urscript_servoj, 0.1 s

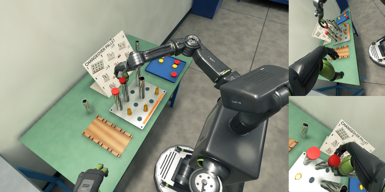R joints 102 27 -95 84 66 -75 67, 612 -105 255, 0 -1 -100, 99 -11 0, 39, tips 15 21 124, 24 74 125, 6 74 125, -10 43 56, -22 42 50. L joints 67 89 -38 103 124 -91 -43, 353 388 336, 0 0 -100, -42 91 0, 52, tips 15 -14 124, 24 -80 125, 6 -80 125, -10 -40 66, -22 -39 59. Torso joints 448. Base. Camera 194 352 977, 28 -48 -83, -86 -50 0
servoj([1.7719, 0.4633, -1.6667, 1.4586, 1.1606, -1.3078, 1.1682]) # right
rq_move(152) # right
set_thumb([0.015, 0.021, 0.124]) # right
set_index([0.024, 0.074, 0.125]) # right
set_middle([0.006, 0.074, 0.125]) # right
set_ring([-0.010, 0.043, 0.056]) # right
set_little([-0.022, 0.042, 0.050]) # right
servoj([1.1699, 1.5461, -0.6715, 1.7903, 2.1560, -1.5966, -0.7456]) # left
rq_move(118) # left
set_thumb([0.015, -0.014, 0.124]) # left
set_index([0.024, -0.080, 0.125]) # left
set_middle([0.006, -0.080, 0.125]) # left
set_ring([-0.010, -0.040, 0.066]) # left
set_little([-0.022, -0.039, 0.059]) # left
set_torso([0.448])
set_base([0.000, 0.000, 0.0000])

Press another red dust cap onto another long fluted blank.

servoj([1.7640, 0.4679, -1.6698, 1.4690, 1.1517, -1.3041, 1.1772]) # right
rq_move(192) # right
set_thumb([0.018, 0.049, 0.115]) # right
set_index([0.022, 0.059, 0.122]) # right
set_middle([0.006, 0.060, 0.121]) # right
rq_move(117) # left
set_thumb([0.015, -0.013, 0.124]) # left
set_index([0.023, -0.080, 0.125]) # left
set_middle([0.007, -0.081, 0.126]) # left
set_little([-0.021, -0.039, 0.059]) # left
set_base([0.000, 0.000, -0.0002])
